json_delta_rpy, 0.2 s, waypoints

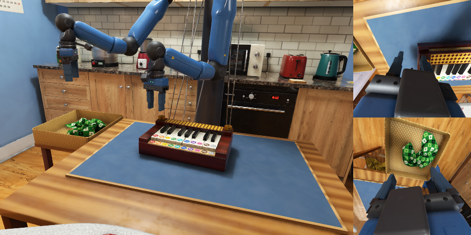R 623 -160 227, 0 0 -100, -50 -87 0, 94. L 392 172 132, 0 1 -100, -30 95 0, 46. Base. Camera 886 913 401, -60 -73 -33, -78 63 3

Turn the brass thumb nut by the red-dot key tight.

{"right": {"position": {"x": 0.6, "y": -0.1, "z": -0.7}}, "left": {"position": {"x": -7.9, "y": -57.8, "z": 8.0}, "rotation": {"roll": -0.2, "pitch": 0.3, "yaw": -10.4}, "grip": 1.00}, "base": {"forward": -0.6, "left": -0.4, "turn_left": 0.0}}
